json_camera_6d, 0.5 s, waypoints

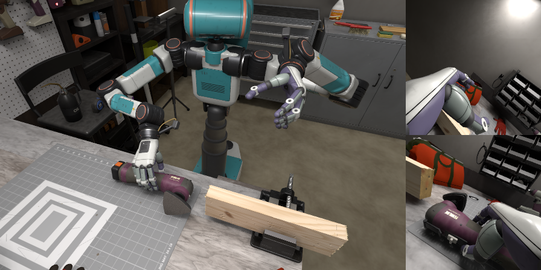R -143 148 753, 23 90 36, -26 41 -87, 46, tips 15 15 122, 21 76 123, 4 75 124, -13 75 120, -28 79 107. L 138 -67 526, -84 51 -18, -49 -57 66, 80, tips 15 0 122, 21 -94 121, 4 -95 123, -13 -96 119, -28 -95 102. Camera 634, 1 -76 -64
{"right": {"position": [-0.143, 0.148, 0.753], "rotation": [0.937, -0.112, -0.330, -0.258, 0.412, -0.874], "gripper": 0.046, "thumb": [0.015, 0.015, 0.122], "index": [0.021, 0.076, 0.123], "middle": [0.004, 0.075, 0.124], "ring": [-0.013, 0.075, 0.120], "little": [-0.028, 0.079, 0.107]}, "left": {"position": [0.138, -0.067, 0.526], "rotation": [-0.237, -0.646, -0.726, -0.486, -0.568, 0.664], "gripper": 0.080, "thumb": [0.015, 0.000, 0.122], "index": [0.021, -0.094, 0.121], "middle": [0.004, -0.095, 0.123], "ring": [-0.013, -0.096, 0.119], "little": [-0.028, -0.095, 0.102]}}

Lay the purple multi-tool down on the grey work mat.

{"right": {"position": [-0.143, 0.148, 0.755], "rotation": [0.937, -0.113, -0.331, -0.259, 0.413, -0.873], "gripper": 0.056, "thumb": [0.015, 0.009, 0.122], "index": [0.021, 0.084, 0.123], "middle": [0.004, 0.082, 0.123], "ring": [-0.013, 0.082, 0.120], "little": [-0.028, 0.086, 0.105]}, "left": {"position": [0.137, -0.066, 0.526], "rotation": [-0.237, -0.646, -0.726, -0.486, -0.568, 0.664], "gripper": 0.080, "thumb": [0.016, 0.000, 0.123], "index": [0.021, -0.095, 0.122], "middle": [0.004, -0.096, 0.123], "ring": [-0.013, -0.095, 0.119], "little": [-0.028, -0.095, 0.102]}}
